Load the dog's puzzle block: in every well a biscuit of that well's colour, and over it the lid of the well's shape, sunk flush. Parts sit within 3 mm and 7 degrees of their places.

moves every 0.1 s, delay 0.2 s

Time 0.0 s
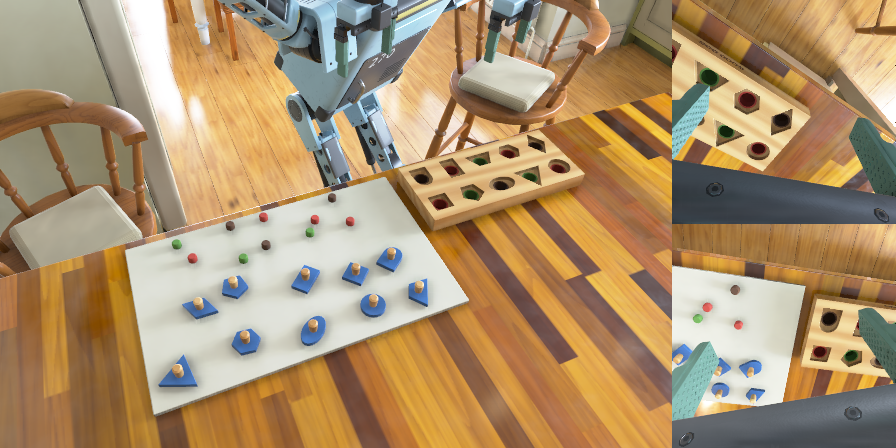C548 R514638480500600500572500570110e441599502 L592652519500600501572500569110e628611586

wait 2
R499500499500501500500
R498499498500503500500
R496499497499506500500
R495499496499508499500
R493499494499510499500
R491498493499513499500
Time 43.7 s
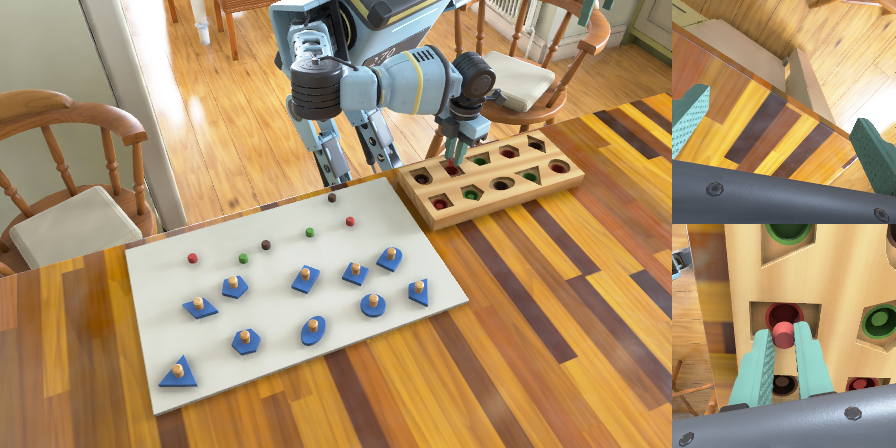C548 R566698479499600501561501421017e490639461 L655653561500600500573500569110e653625633

hold
R500507500
R500514500
R499515500
R499512500
R500509500
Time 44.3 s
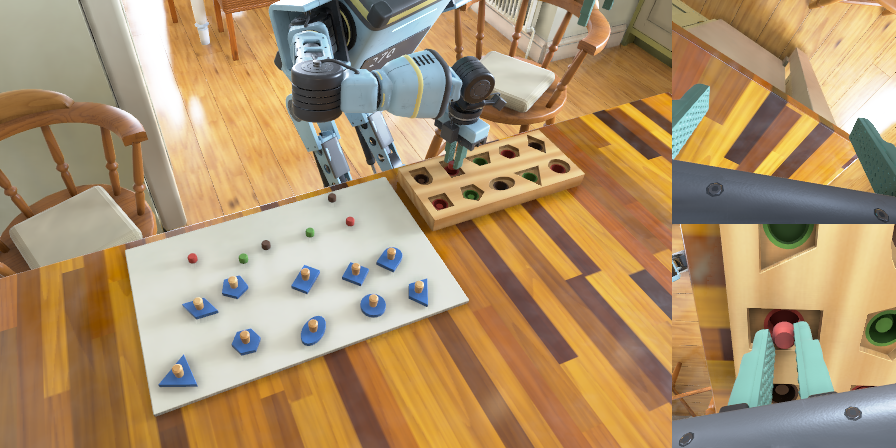C548 R566702479500600501561501421017e491641461 L655653561500600500572500569110e653626633

R500506500
hold
R500501500500500500503
hold
hold
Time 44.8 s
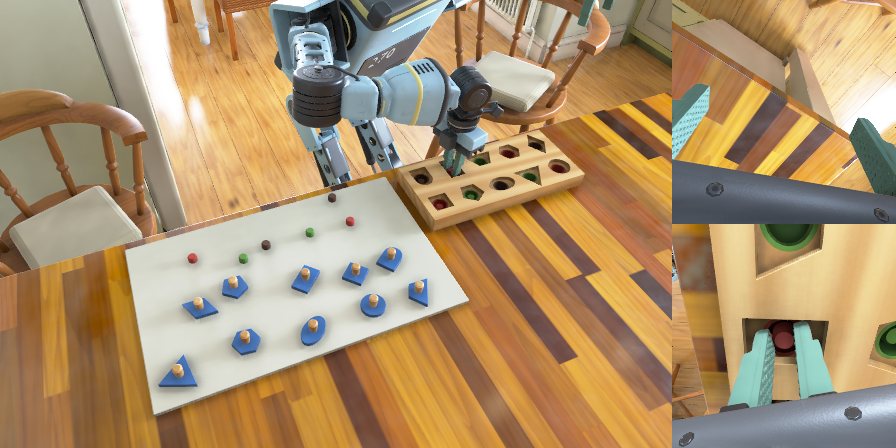C548 R566706479500600501561501421017e491643461 L655653561500600500572500569110e653626633

hold
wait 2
R500490500
R497481499500500500513
R484479491
R468484482e464495501
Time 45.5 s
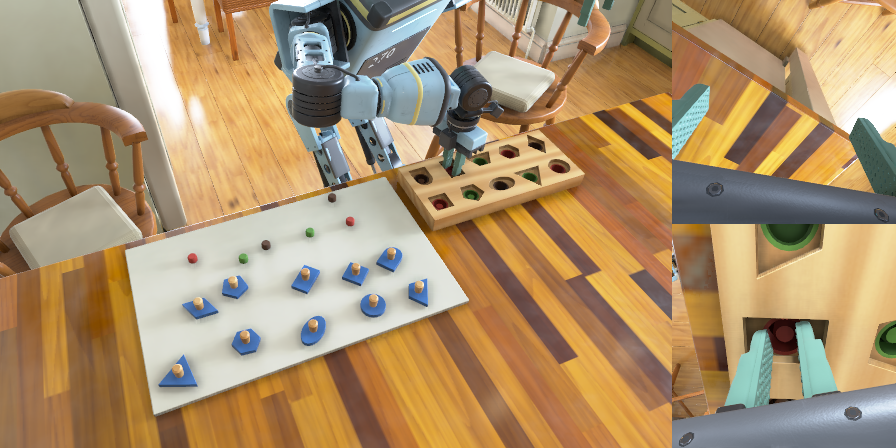C548 R566703479500600501561501421020e490641461 L655653561500600500572500569110e653626633

R457490476
R453496475501501500500
R452500474
R452500473
R453500473
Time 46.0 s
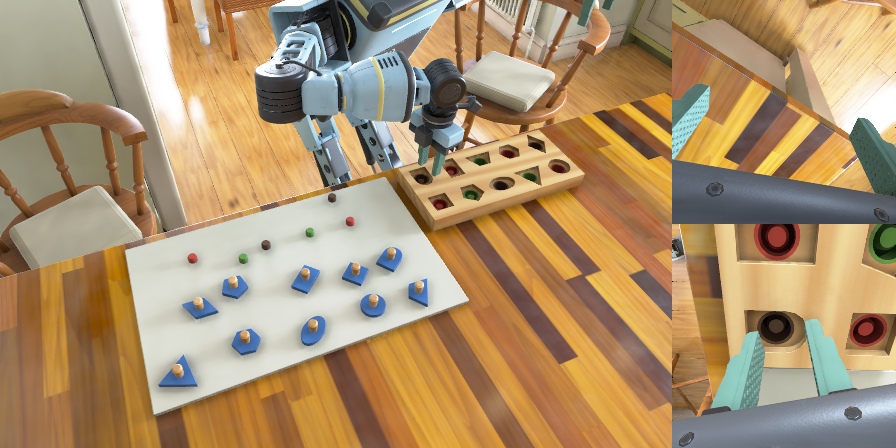C548 R549697469500600501561501420033e471642462 L655653561500600500573500569110e653626633

R453500474500501501500
R452501474
R452501473499501500500
R453501473500501500500
R453500473500501500500
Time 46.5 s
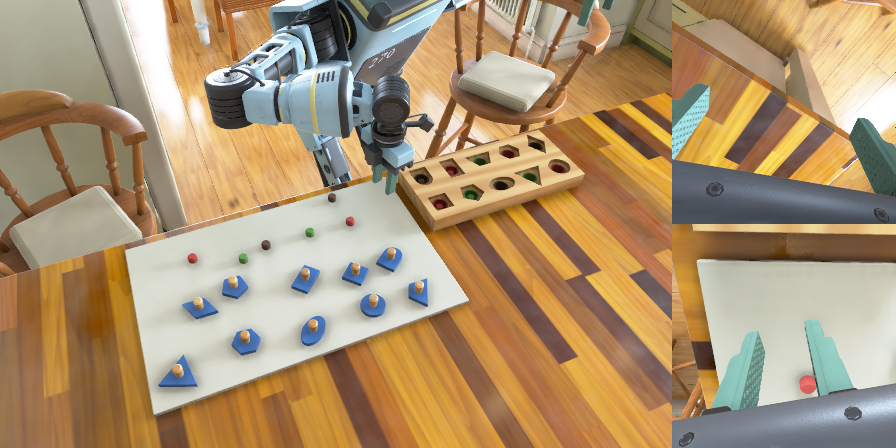C548 R520697453500600501559501420033e443651471 L655653561500600500572500569110e653626633

R453500473
R452501473500501501500
R453501473500502501500
R453501473
R453500473499501500500
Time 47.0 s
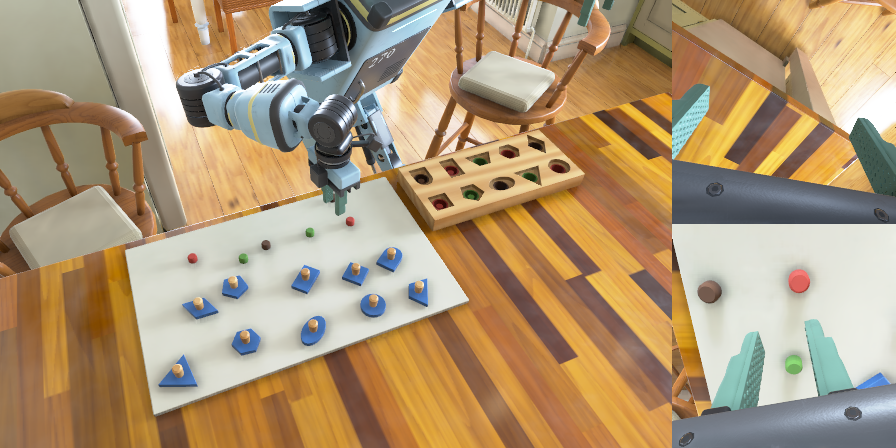C548 R493697438500600501558501418033e429657480 L655653561500600500572500569110e653626633

R452500473
R452501474e494507507 Le500500501
R454501474499501501500
R459502476
R465505480500501501500
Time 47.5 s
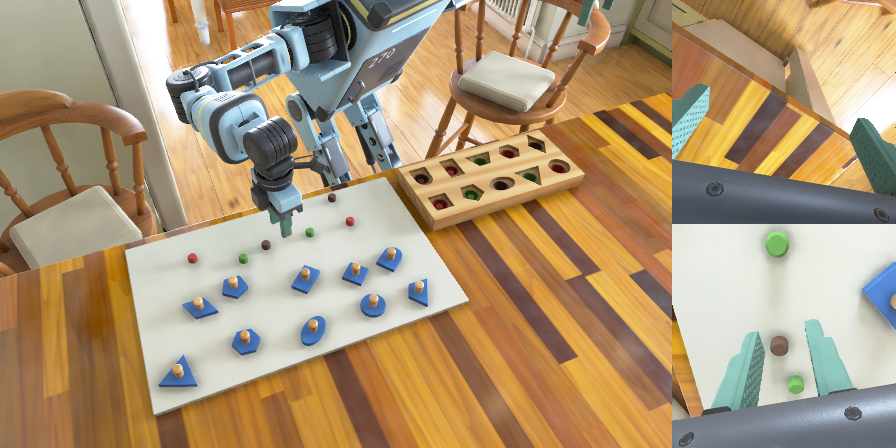C548 R467697423500600500556501417033e425660485 L655653561500600500572500569110e653626633

R477506486
R488506492
R495504497
hold
hold
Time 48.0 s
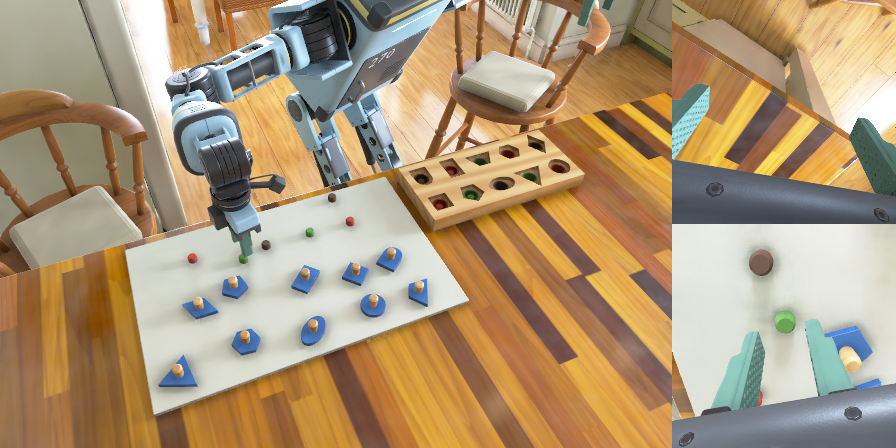C548 R453700415499600500555501417033e425659485 L655653561500600500572500569110e653626633

hold
hold
R501507499
R501513499
R501514500
R500512501
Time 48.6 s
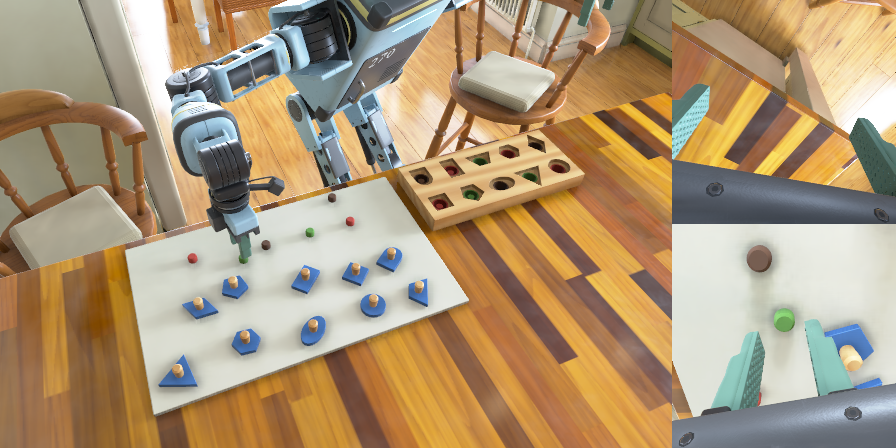C548 R453702415498600500555501417033e425660485 L655653561500600500572500569110e653626633

R500509500
R500505500
R500502500
R500501500
R500501500500501500482
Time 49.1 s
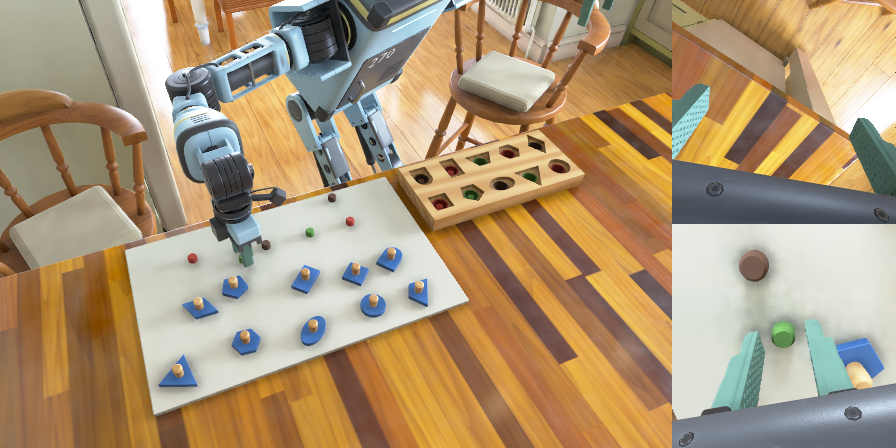C548 R453706415499600500555501417033e424660485 L655653561500600500573500569110e653626633

R500500500
hold
hold
R500499500
R500493500
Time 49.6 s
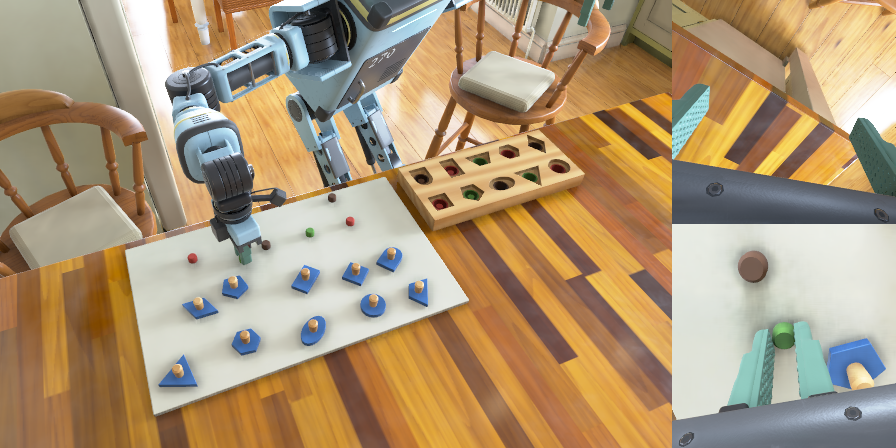C548 R453707415499600500555501416017e424660486 L655653561500600500573500569110e653626633

R502486501500499500500
R509477505500498500500
R518472510500496500500
R532477517500493500500
R543486523500491500500
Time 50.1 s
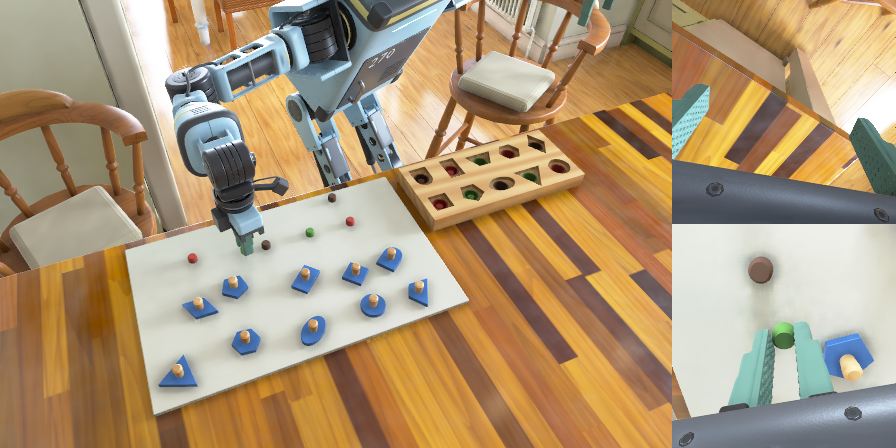C548 R457698417499600500557501418017e425659485 L655653561500600500572500569110e653626633

R547494526500490500500
R548499527500490500500
R549500526501491500500
R549500526501491499500
R549500526501490499500
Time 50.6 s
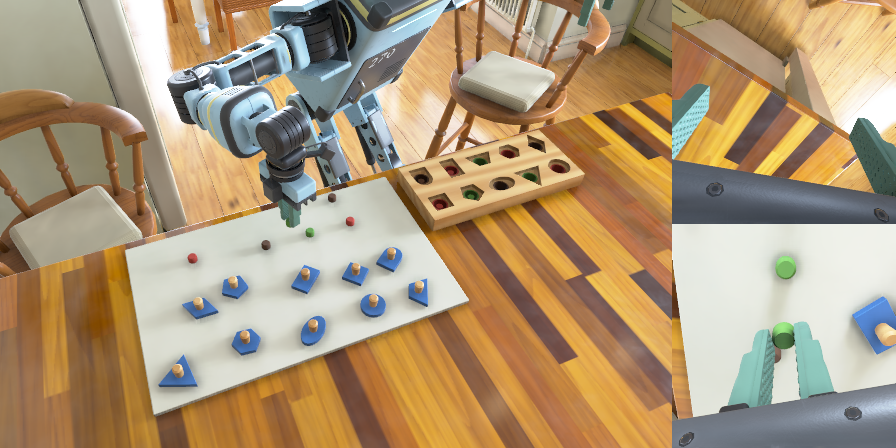C548 R482694431498600500571501429017e428657482 L655653561500600500572500569110e653626633

R548500527500490500500
R548499527500491500500e521488484 Le500500499
R548500526501491500500e524485484
R549499525500490499500e527485483
R548500526500490499500e531487483
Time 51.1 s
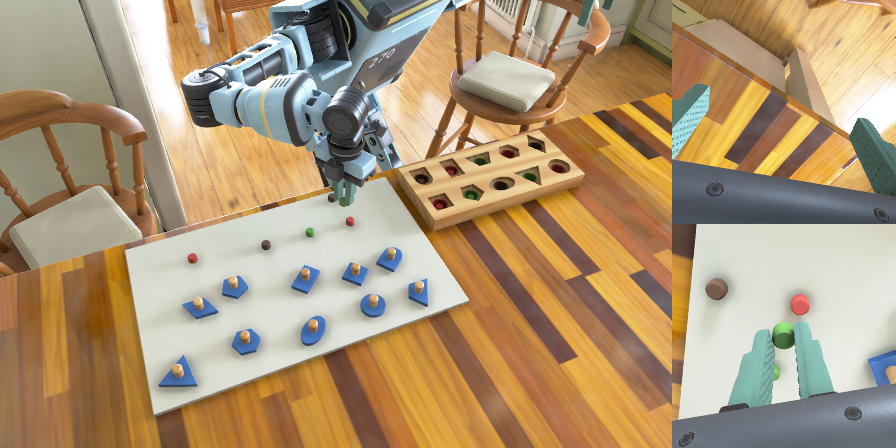C548 R509694445499600500582501443017e439652473 L655653561500600500573500569110e653626633

R548499526501491500500e535486483
R548500526501491500500e539485484
R549500526500491500500
R548500526500490499500
R548500526500490499500
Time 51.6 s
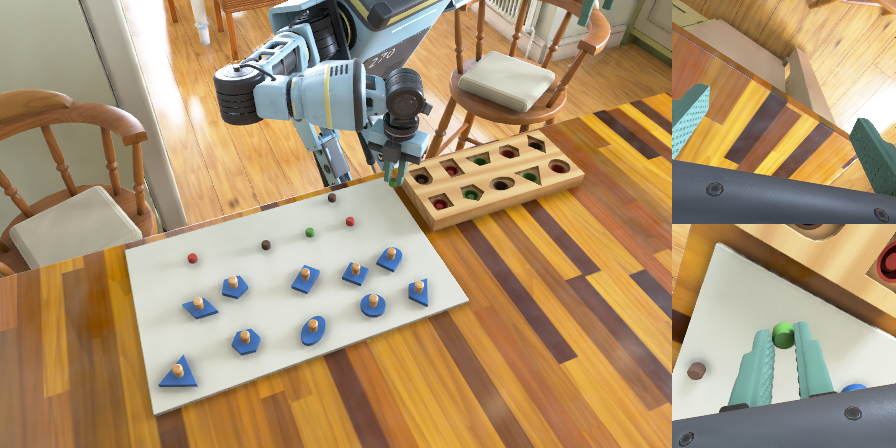C548 R536694460499600500591501459017e459644465 L655653561500600500572500569110e653626633

R548499525500491500500
R549499526500491500500e550489496
R549500526500490499500e550489500
R548500526500490499500e551493503
R547502525500491500500e551495506
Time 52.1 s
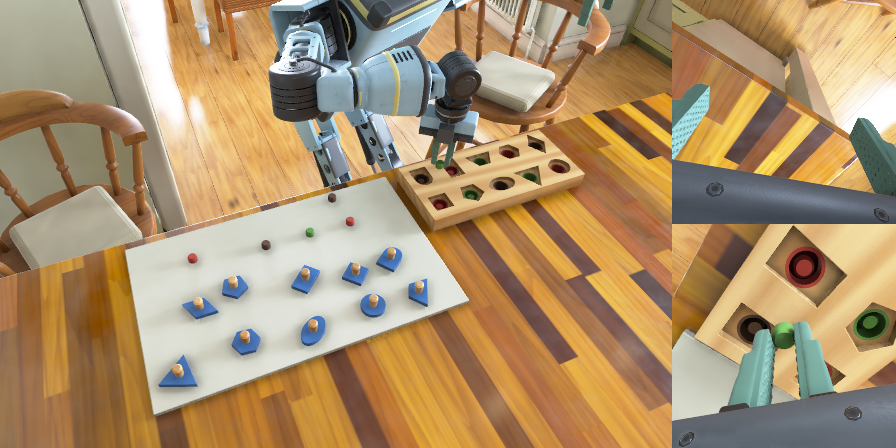C548 R563694475499600500597501477017e486638461 L655653561500600500573500569110e653625633

R543504522500491500500
R535507518500491500500
R522509512500492499500
R511509506500494499500
R503506501
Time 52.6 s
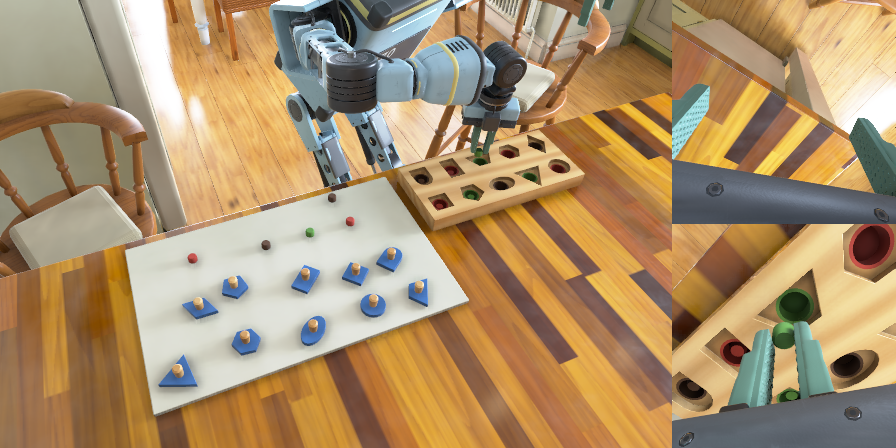C548 R582696486499600501600501492017e506638465 L655653561500600500572500569110e653626633

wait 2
R500500500
hold
R500502500
R500505500
R500506500
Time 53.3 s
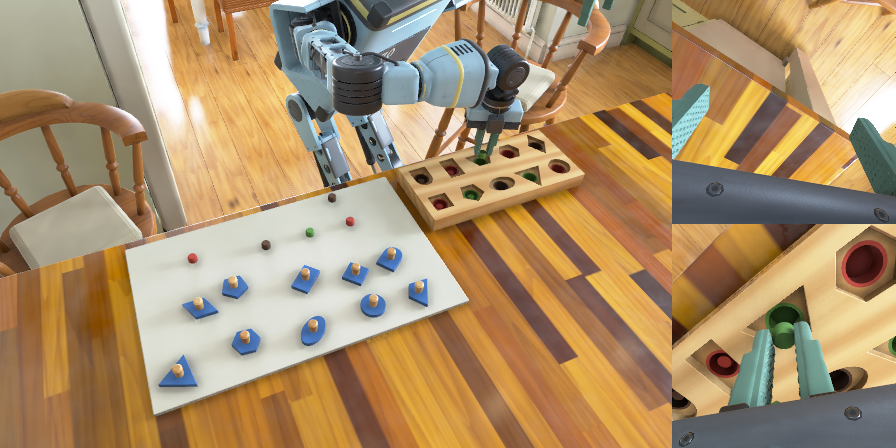C548 R584699486500600501600500496017e509639465 L655653561500600500573500569110e653626633

R500506500
R501505500
R501505500
R500506500
R500506500501500500500
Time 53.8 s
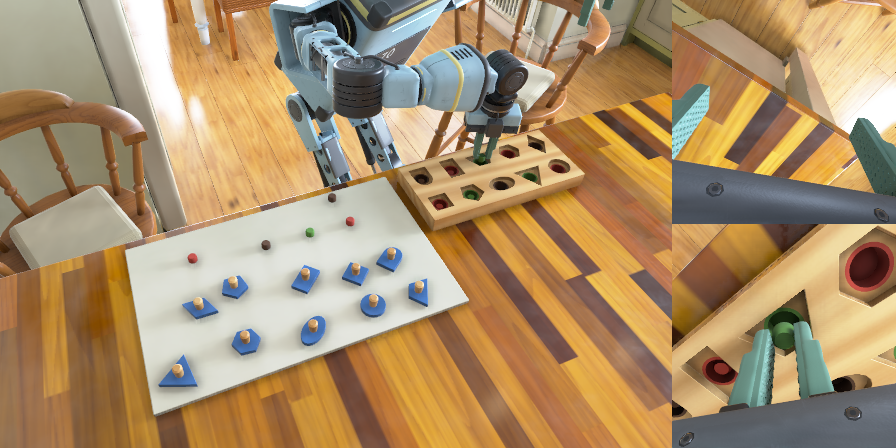C548 R584702486500600501600501496017e510641465 L655653561500600500572500569110e653626633

R500506500
R500505500
R500505500
R500504500
R500503500
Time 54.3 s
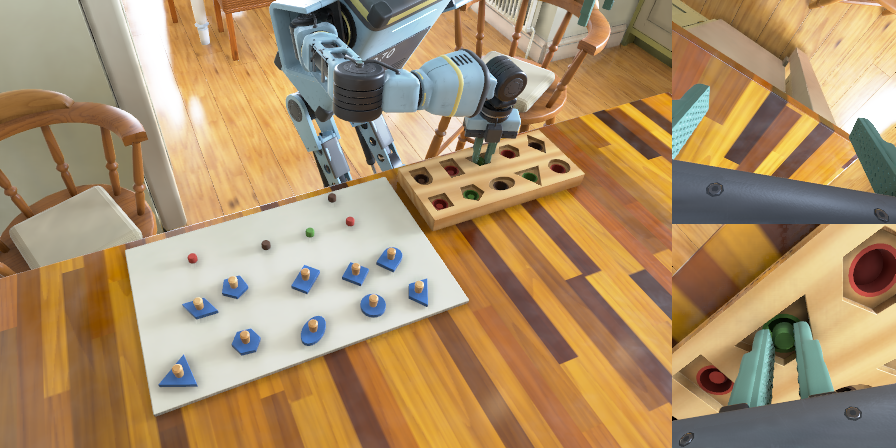C548 R584705486500600501600501496017e510643464 L655653561500600500572500569110e653626633

R500501500500500500503
hold
hold
hold
R500490500
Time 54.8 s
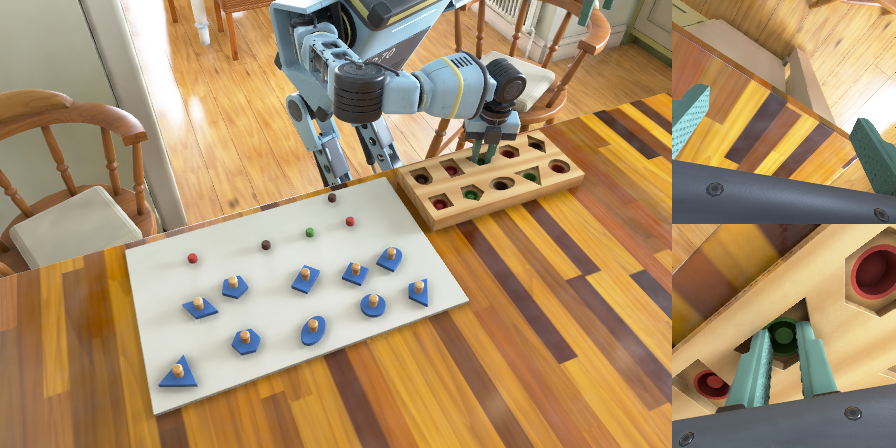C548 R584706487500600501600501496020e510643464 L655653561500600500572500569110e653626633

R497481499500500500513
R484479492500502500500
R469483485500504500500e467490494
R458491479500506500500
R454496477500507500500
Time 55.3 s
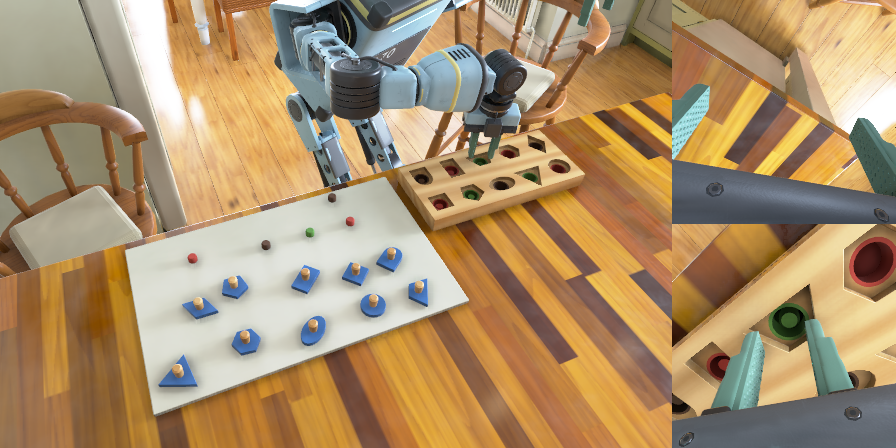C548 R579699484499600501600501494033e502639463 L655653562500600500572500569110e653626633

R453499476500508500500
R453500476500509500500
R453501477500509501500e450506502
R454500477500508501500e452504506
R454500476500508500500 Le499499500
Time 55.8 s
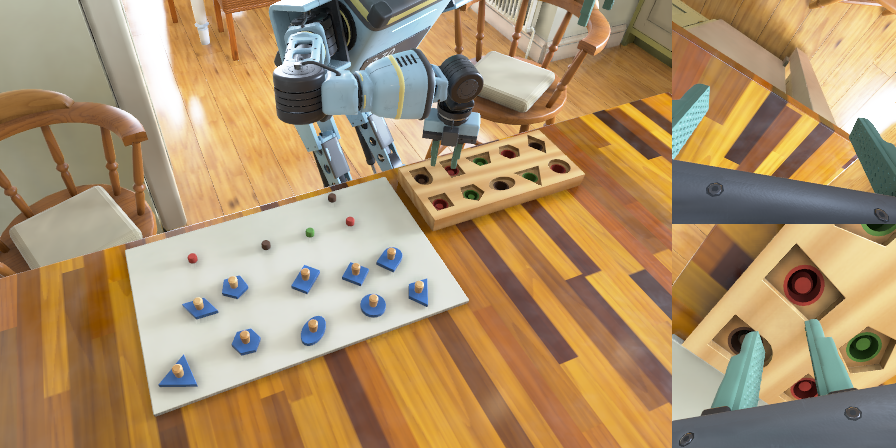C548 R554697471500600501598500479033e474642461 L655653561500600500572500569110e653625633

R453501476500508500500
R454499476500509500500
R453501476500509501500
R454500476500508501500
R454500476500508501500
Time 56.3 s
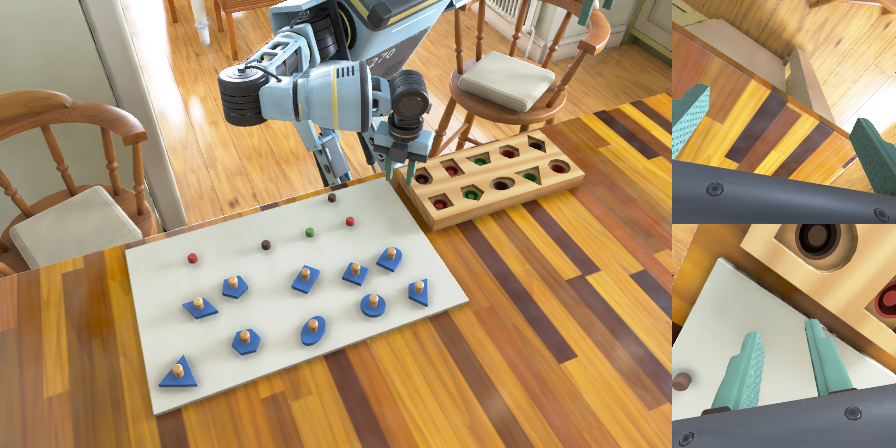C548 R528697458500600501593500464033e449648468 L655653561500600500573500569110e652625634

R454501476500508500500
R453501476499509500500
R453500476499509500500
R454500476500508501500
R454501476500508501500
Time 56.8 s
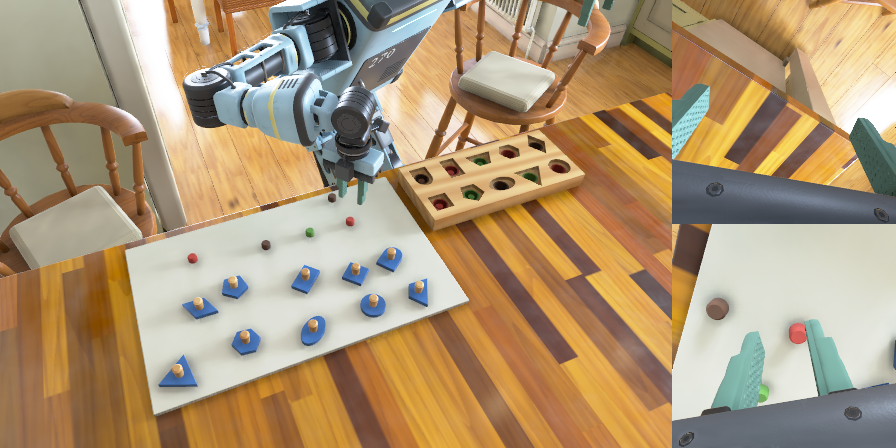C548 R503697444500600500586500449033e432655478 L655653561500600500573500569110e652625634

R454501476500508501500
R454501476500509500500
R454501476499509500500
R459503479499508500500e493507509
R466505482500508501500e496506506
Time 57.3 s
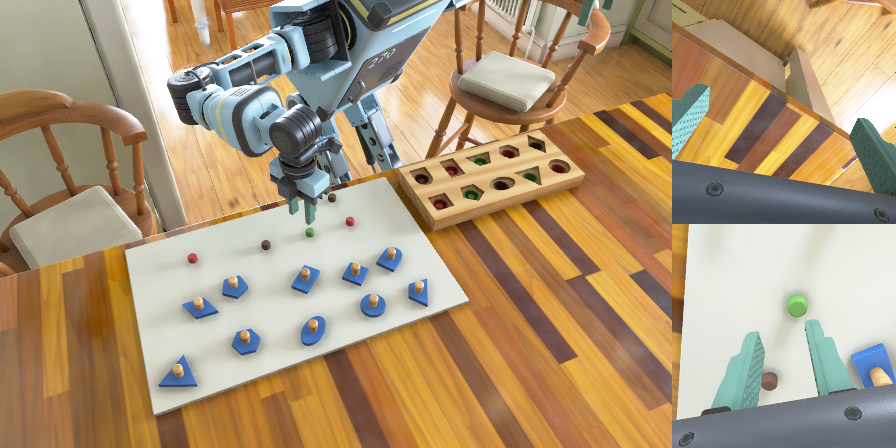C548 R477697431500600500577501436033e424659485 L655653561500600500572500569110e652625634

R478506488500507501500e499504504
R488505493499505501500
R495504497
hold
R500500500500500500500
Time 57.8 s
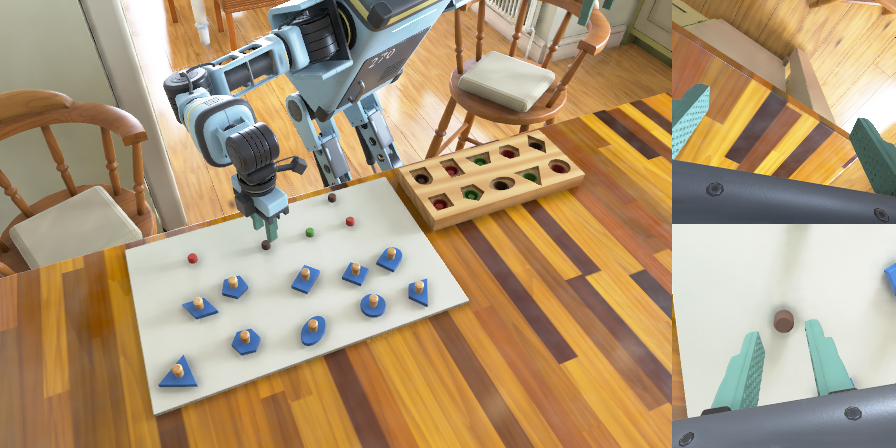C548 R463699424499600500569501427033e423661487 L655653561500600500573500569110e652625633

hold
R501501500
R501507501
R501513501
R500514501
R500512500
R500509500
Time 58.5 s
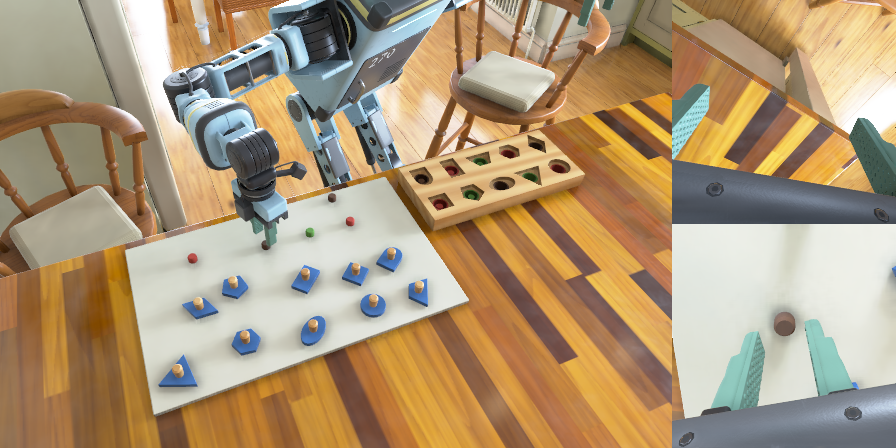C548 R464703424499600500569501427033e422661488 L655653561500600500572500569110e652625634

R501505500
R501502500
R500501500
R500501500500500500482
hold
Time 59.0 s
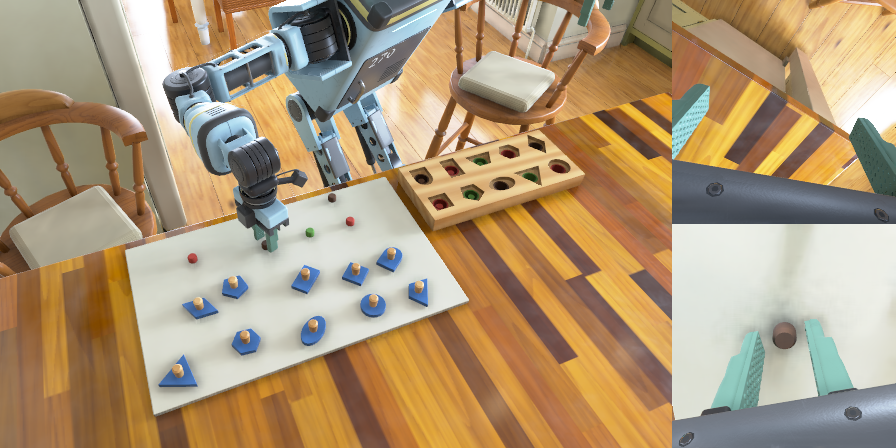C548 R464707424499600500569501427033e422662488 L655653561500600500572500569110e652625634

hold
hold
R500498500
R500493500
R501486500
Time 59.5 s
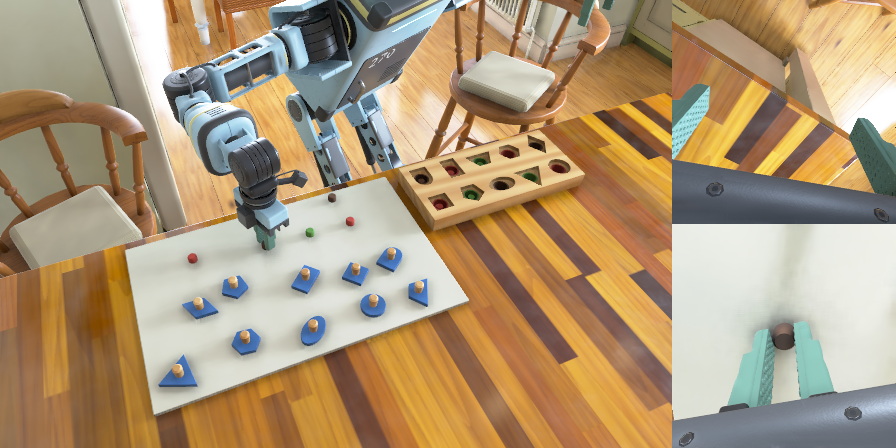C548 R464707424499600500569501427017e422662488 L655653561500600500572500569110e652625634

R509477503500497500500
R519471506500494500500
R534477511500492500500
R546486515500489500500
R551494517500488500500
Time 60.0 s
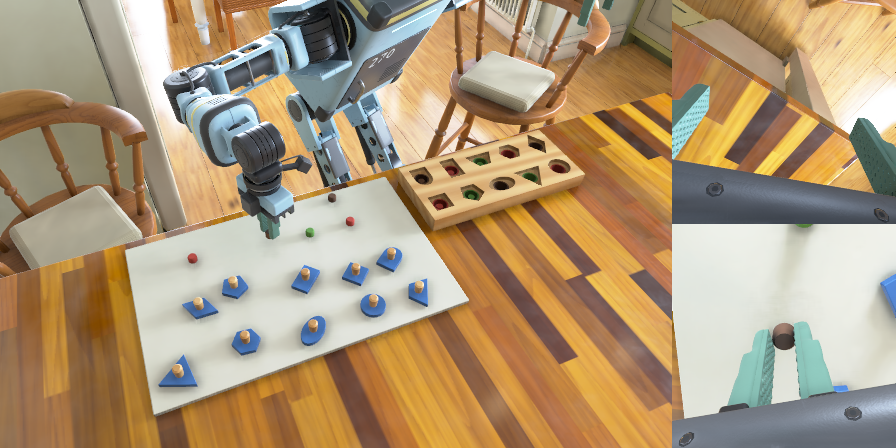C548 R470696426499600499573500431017e425659485 L655653561500600500572500569110e652625633

R551498517500488500500
R551499517501488500500
R552499516501488499500
R552500517500488499500e527485482 Le500500501
R552500517500487500500
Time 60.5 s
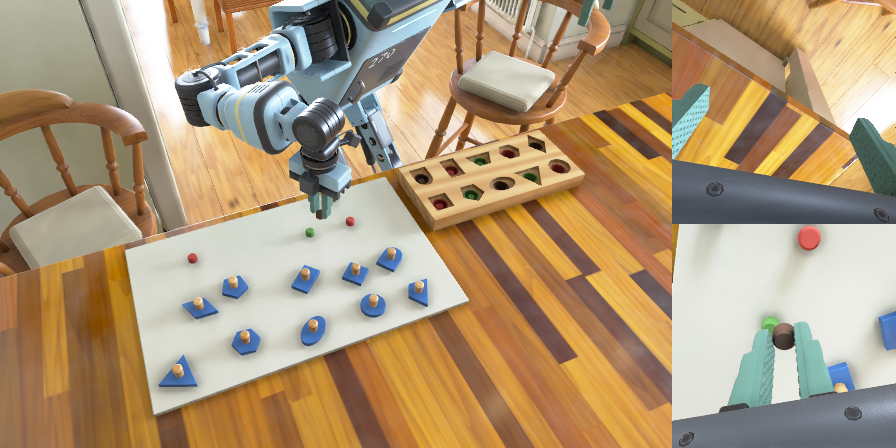C548 R498694435499600500586501450017e436654475 L655653561500600500572500569110e652625633

R552498516500488500500
R552500516500488500500
R552500516500488499500
R551500517500488499500
R551500517500488500500e542487489
